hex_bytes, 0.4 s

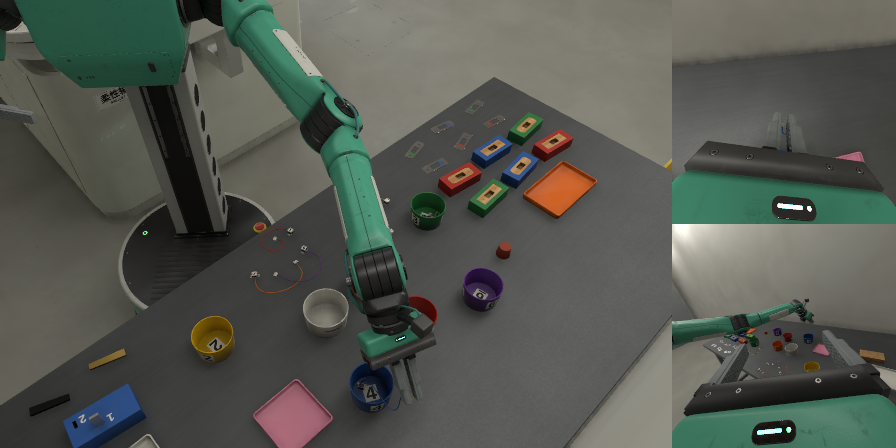R -532 596 685, 98 7 -18, -18 -1 -98, 110. L 108 875 383, 26 77 -58, -92 1 -39, 9. Camera 1010, -1 76 65, 100 1 0

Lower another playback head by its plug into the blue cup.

80080080180180080000054890E8498046EF800FFF
